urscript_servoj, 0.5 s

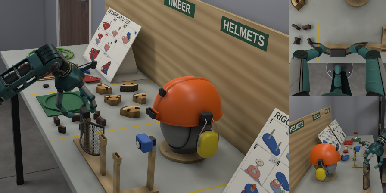R joints 1 -10 131 38 -81 116, 413 67 171, 37 3 -93, -40 -90 -19, 72, tips 0 -43 152, 38 22 152, -39 22 152. Torso joints 825. Base. Camera 90 -1284 806, 34 85 -39, 93 -35 5
servoj([0.0157, -0.1722, 2.2830, 0.6619, -1.4161, 2.0225])
rq_move(132)
set_thumb([0.000, -0.043, 0.152])
set_index([0.038, 0.022, 0.152])
set_middle([-0.039, 0.022, 0.152])
set_torso([0.825])
set_base([0.000, 0.000, 0.0000])

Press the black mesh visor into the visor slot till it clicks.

servoj([0.0115, -0.1932, 2.2431, 0.6637, -1.3606, 1.9814])
rq_move(183)
set_thumb([0.000, -0.035, 0.152])
set_index([0.031, 0.018, 0.153])
set_middle([-0.020, 0.012, 0.153])
set_base([0.000, 0.000, 0.0002])
